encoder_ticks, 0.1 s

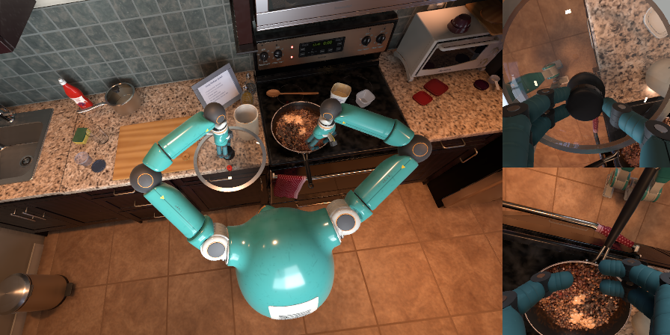R joints 144 87 -96 115 -57 97 133, 385 -252 202, -1 -1 -100, -23 97 -1, 26, tips 0 -22 130, 12 20 131, -12 21 131. L joints 153 66 -102 99 -48 93 40, 417 141 256, -1 0 -100, 94 -34 -1, 33, tips 0 25 145, 12 -24 146, -12 -25 146. Torso joints 438. Base. Camera -111 58 1124, 44 0 -90, -17 -98 -8
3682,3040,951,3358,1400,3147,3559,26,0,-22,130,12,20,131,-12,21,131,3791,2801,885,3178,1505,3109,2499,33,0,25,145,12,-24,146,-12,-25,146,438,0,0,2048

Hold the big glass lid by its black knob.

3682,3040,951,3359,1400,3147,3560,25,0,-22,129,12,21,131,-12,21,131,3793,2801,886,3175,1506,3112,2498,18,0,-5,132,12,0,137,-12,0,137,438,-11,-28,2051
